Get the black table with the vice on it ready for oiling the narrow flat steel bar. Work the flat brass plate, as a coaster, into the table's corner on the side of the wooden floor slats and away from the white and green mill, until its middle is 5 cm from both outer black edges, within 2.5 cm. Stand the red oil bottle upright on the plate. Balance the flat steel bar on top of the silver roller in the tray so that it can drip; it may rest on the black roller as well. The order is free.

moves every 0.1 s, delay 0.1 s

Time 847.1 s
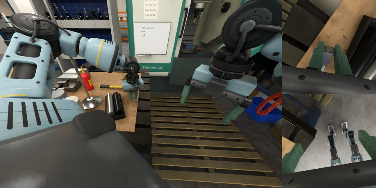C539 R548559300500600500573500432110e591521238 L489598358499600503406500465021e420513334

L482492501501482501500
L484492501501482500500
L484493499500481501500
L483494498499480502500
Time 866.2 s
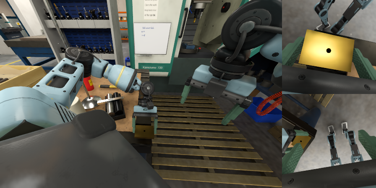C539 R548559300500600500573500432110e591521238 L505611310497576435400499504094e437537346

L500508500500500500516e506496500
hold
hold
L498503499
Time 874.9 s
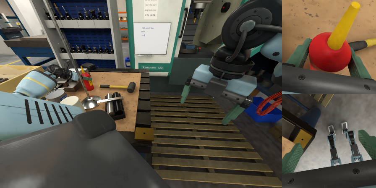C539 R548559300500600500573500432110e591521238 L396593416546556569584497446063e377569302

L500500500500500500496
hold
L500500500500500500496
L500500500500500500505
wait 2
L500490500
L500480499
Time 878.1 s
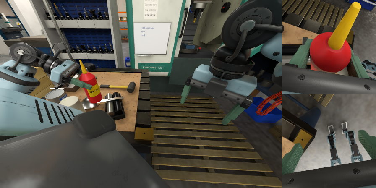C539 R547558300500600500573500432110e591521238 L450558338583556505507498400061e371573282

L546522486500512500500
L545521483500511499500
L545518481500511499500e505488522
L545516479500511500500
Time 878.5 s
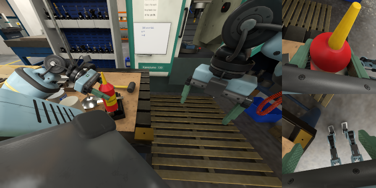C539 R547558300500600500573500432110e591521238 L470568332582556491490499401061e372572290

L545514476499511500500
L545513475499510500500
L543512475500509500500
L540512476500509499500
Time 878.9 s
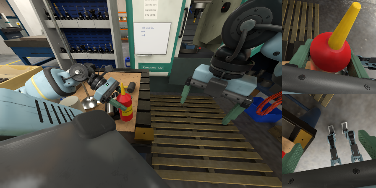C539 R547558300500600500573500432110e591521238 L490574322579556477474498403061e376564303

L535512478500508499500
L529513481500507500500
L523514485500505500500
L517514488499503500500
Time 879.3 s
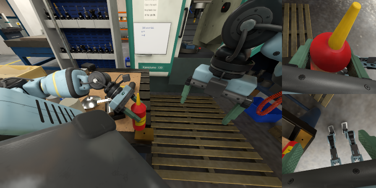C539 R547558300500600500573500432110e591521238 L504580313576556468463498407061e385555318

L509508493499502500500
L503502498
hold
hold
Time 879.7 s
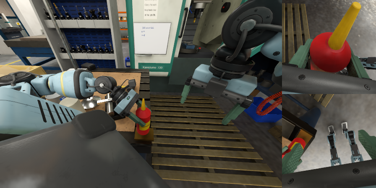C539 R547558300500600500573500432110e591521238 L507583310576556466461497408061e389552323

L502506498
L505512496501501499500
L504514496
L502513498
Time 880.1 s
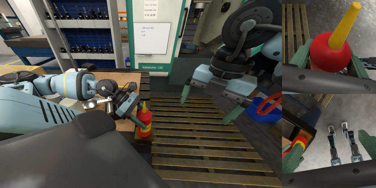C539 R547558300500600500573500432110e591521238 L509587309576556466460498408061e390551324

L500510499
L500507500500500500534
L500504500
hold
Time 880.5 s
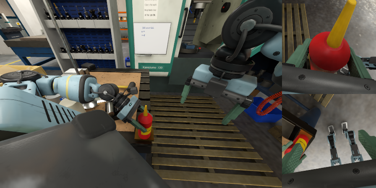C539 R547558300500600500573500432110e591521238 L509591309576556466460498408074e391551325

hold
hold
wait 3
L491496504
L482491509
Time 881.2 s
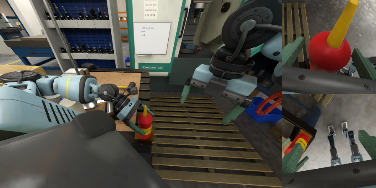C539 R547558300500600500573500432110e591521238 L509591309576556466460498408095e391551325

L474486512e477515474
L468484513e478516470
L465484515e480516469
L466484515e484516472
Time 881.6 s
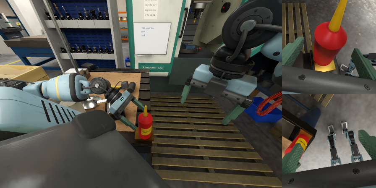C539 R548558300500600500573500432110e591521238 L498586314576555466460499408095e382558314

L470485514e489513478
L475487511e494512484
L486492506e496506491
L496498502e499501498
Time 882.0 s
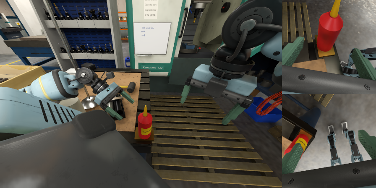C539 R547558300500600500573500432110e591521238 L486580319576555466460499408095e376564303

hold
hold
hold
hold
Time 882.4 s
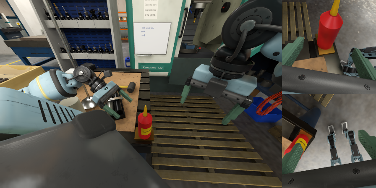C539 R548558300500600500573500432110e591521238 L484578320576555466460499408095e376564302

hold
hold
hold
hold
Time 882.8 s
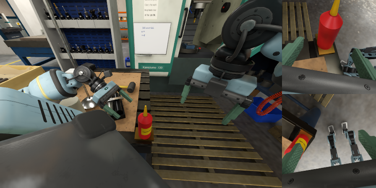C539 R548558300500600500573500432110e591521238 L484578320576555466460499408095e376564303

hold
hold
hold
hold
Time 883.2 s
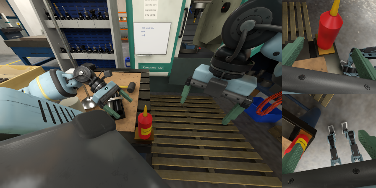C539 R548558300500600500573500432110e591521238 L484578320576555466460499408095e376564303

done
